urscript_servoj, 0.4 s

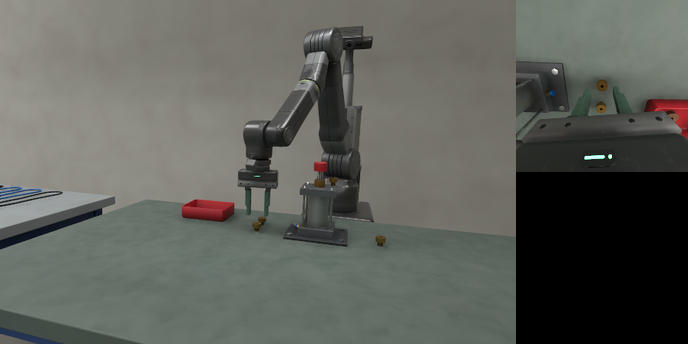R joints 21 34 98 0 48 -29, 443 -216 59, 0 0 -100, 14 -99 0, 40. Torso joints 446. Base. Camera 1302 32 300, -95 -28 -14, -28 96 3
servoj([0.3658, 0.5919, 1.7097, 0.0009, 0.8372, -0.5071])
rq_move(161)
set_torso([0.446])
set_base([0.000, 0.000, 0.0000])

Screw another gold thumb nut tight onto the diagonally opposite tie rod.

servoj([0.3628, 0.6628, 1.7298, 0.0007, 0.7463, -0.5038])
